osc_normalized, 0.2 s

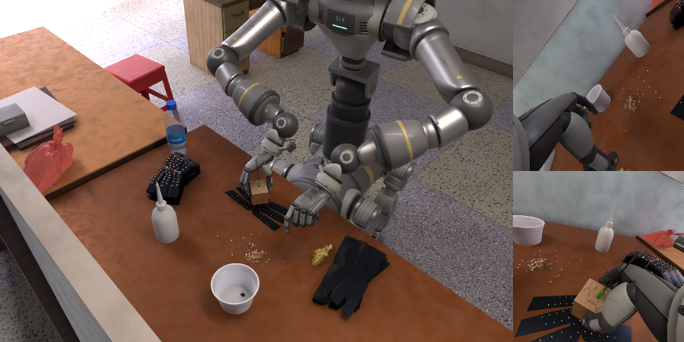R 614 22 835, 27 32 -91, 77 -64 0, 42, tips 13 11 104, 17 66 105, 4 65 105, -10 65 102, -24 61 92. L 692 213 882, 26 5 -96, -92 32 -23, 45, tips 13 0 101, 13 -79 102, 5 -37 62, -8 -34 55, -18 -33 50. Camera 1325 572 1687, -60 -47 -65, -61 79 0

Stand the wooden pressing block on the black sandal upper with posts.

[0.013, 0.032, -0.086, 0.000, 0.000, 0.000, 0.33, 0.000, 0.000, 0.000, 0.000, 0.000, 0.000, 0.000, 0.000, 0.000, 0.000, 0.000, 0.000, 0.000, 0.000, 0.000, 0.097, 0.229, 0.048, 0.007, -0.085, -0.001, -0.12, 0.000, 0.000, 0.000, 0.000, 0.000, 0.000, 0.000, 0.000, 0.000, 0.000, 0.000, 0.000, 0.000, 0.000, 0.000]
